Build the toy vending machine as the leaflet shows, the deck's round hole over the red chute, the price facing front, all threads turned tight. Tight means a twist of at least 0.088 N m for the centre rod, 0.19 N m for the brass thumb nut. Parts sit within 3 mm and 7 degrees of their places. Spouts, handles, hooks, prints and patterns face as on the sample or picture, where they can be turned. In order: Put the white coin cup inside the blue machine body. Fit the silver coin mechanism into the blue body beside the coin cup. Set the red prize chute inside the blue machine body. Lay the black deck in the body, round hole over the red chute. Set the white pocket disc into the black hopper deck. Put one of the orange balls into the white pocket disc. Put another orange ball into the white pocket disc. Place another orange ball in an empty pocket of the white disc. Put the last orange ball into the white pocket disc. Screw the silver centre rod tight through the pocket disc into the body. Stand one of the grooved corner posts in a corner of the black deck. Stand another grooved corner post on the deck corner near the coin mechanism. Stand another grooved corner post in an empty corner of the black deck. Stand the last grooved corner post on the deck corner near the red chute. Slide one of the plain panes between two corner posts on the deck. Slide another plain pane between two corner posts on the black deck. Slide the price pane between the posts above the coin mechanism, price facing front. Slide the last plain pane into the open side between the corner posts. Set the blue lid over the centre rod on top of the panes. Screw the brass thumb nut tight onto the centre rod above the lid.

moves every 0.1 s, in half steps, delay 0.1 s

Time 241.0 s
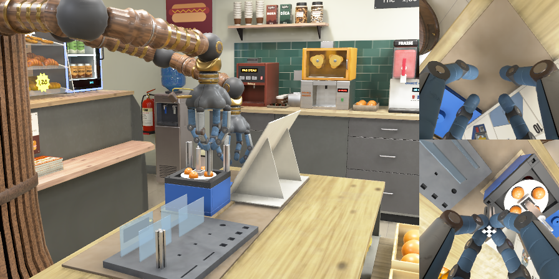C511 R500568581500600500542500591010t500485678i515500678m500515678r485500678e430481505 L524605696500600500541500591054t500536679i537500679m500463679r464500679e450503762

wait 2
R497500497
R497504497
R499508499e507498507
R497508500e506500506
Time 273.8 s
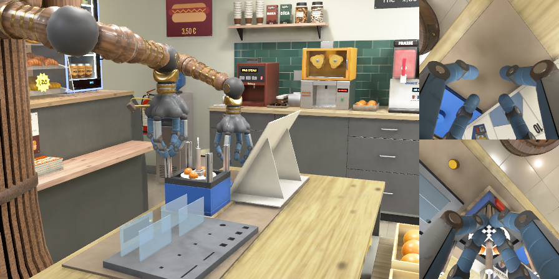C511 R468576595500600500542500591011t500484679i516499678m500515678r485499677e426489501 L524605696500600500541500591054t500536679i537500679m500463679r464500679e450502762

R497502500
hold
hold
Rt500510494i486500491m500487492r515500491
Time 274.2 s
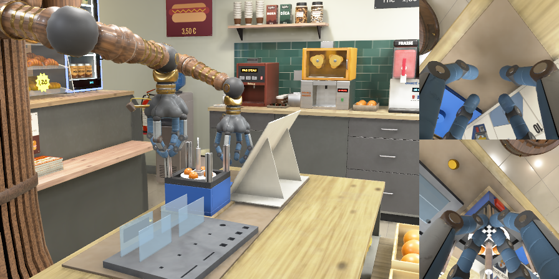C511 R468576595500600500542500591011t500484679i516499678m500515678r485499677e426490501 L524605696500600500541500591054t500536679i537500679m500463679r464500679e450502762

Rt500504498i494500497m500495497r506500497
Rt500499500i501500500m500501500r499500500
Rt500499500i501500500m500501500
Rt500498500i502500500m500501500r498500500
Rt500498500i502500500m500502500r498500500
Rt500496500i504500500m500504500r496500500
Rm500504500r496500500
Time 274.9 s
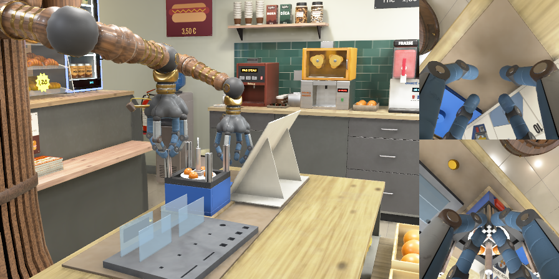C511 R468576595500600500542500591018t500481679i519499678m500518678r482500677e426490501 L524605696500600500541500591054t500536679i537500679m500463679r464500679e450502762

Rt500497499
Rt500498500m500502501r498500501
R497496500
R499486499i501501500m500502500r499500501
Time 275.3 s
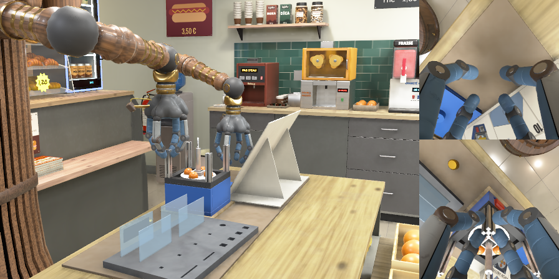C511 R468576595500600500542500591024t500478679i522499678m500521679r479500678e426490501 L524605696500600500541500591054t500536679i537500679m500463679r464500679e450502762

R497476497i501501501m500501500r499500501
R497466494500502500500
R499462487500506500500
R503468466500518500500
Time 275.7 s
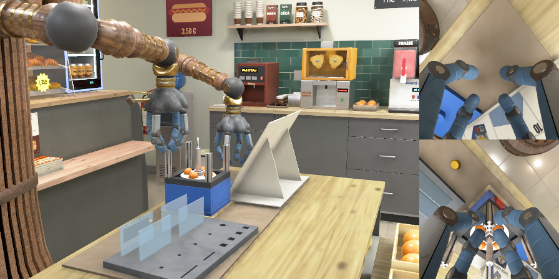C511 R468569594500600500544500590025t500477679i523500679m500522679r477500679e425486500 L524605696500600500541500591054t500536679i537500679m500463679r464500679e450502762

R509482444501532499500e467490466
R512504421501546499500
R516524404500554500500
R517538397500558500500
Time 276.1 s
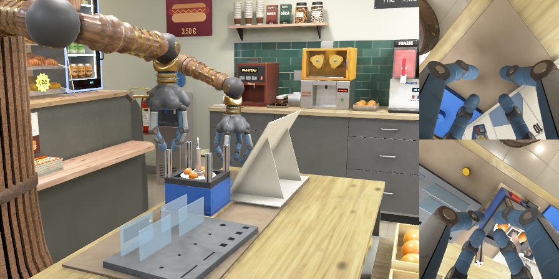C511 R471570578500600500570500571026t500477679i523500679m500522679r477500679e415487491 L524605696500600500541501591054t500536679i537500679m500463679r464500679e450502762

R516548398500560500500e445526464
R516558407500556500500
R514564422499548499500
R508568445499532499500
